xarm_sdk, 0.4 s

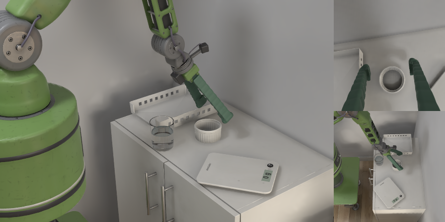R 701 -10 97, 54 -1 -84, -2 -100 0, 118. Camera -334 -1283 937, 49 74 -46, 82 -57 -3
arm.set_servo_cartesian([701.4, -10.3, 96.9, 180.0, -32.5, -0.9])
arm.set_gripper_position(716)

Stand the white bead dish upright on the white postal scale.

arm.set_servo_cartesian([660.2, -11.6, 96.9, 180.0, -32.5, -1.0])
